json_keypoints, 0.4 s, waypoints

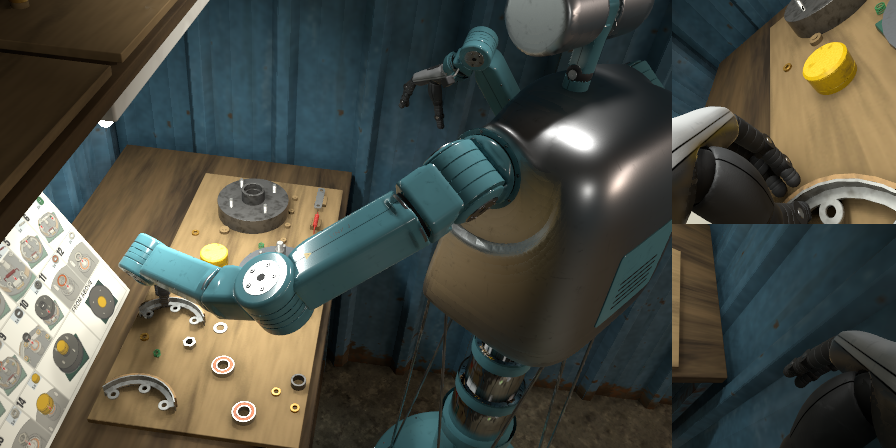R 454 -171 253, 0 0 -100, 100 0 0, 96, tips 15 -12 123, 21 106 124, 4 106 125. L 477 505 41, 0 0 -100, -89 45 0, 15, tips 15 -33 124, 21 -62 125, 5 -64 125. Base. Camera -364 869 962, 56 -54 -63, -65 -76 7
{"right": {"points": [453.7, -170.7, 372.7, 395.7, -170.7, 252.7, 511.7, -170.7, 252.7], "thumb": [15.0, -12.0, 123.1], "index": [21.2, 105.6, 124.3], "middle": [4.0, 106.3, 125.3]}, "left": {"points": [476.8, 504.5, 161.4, 461.5, 512.3, 41.4, 492.7, 496.7, 41.4], "thumb": [15.4, -32.9, 123.6], "index": [20.9, -61.7, 124.7], "middle": [4.5, -63.6, 124.9]}, "base": [0.0, 0.0, 0.000]}

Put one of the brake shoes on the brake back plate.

{"right": {"points": [454.0, -170.8, 372.4, 396.0, -170.8, 252.4, 512.0, -170.8, 252.3]}, "left": {"points": [477.0, 504.5, 161.5, 461.0, 512.8, 41.5, 493.5, 496.6, 41.6], "thumb": [15.5, -32.1, 123.8], "index": [20.9, -61.2, 125.1], "middle": [4.5, -62.0, 124.8]}}
